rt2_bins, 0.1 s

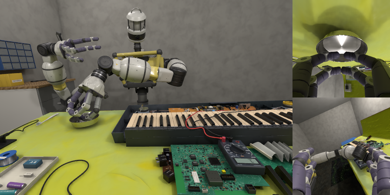R 602 -240 1158, 11 99 -7, 91 -12 -39, 202, tips 29 -117 235, 29 116 235, -29 116 235, -29 -116 235. L 906 -201 789, 55 -34 -77, 53 85 0, 12, tips 29 20 211, 29 -18 211, -29 -11 210, -29 11 210. Camera 1538 256 1047, -96 -13 -24, -12 99 -6

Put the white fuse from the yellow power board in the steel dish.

0 128 128 128 128 128 128 0 128 128 128 128 128 128 128 128 128 128 128 128 128 128 128 128 128 128 242 128 129 128 128 126 129 128 127 128 128 129 128
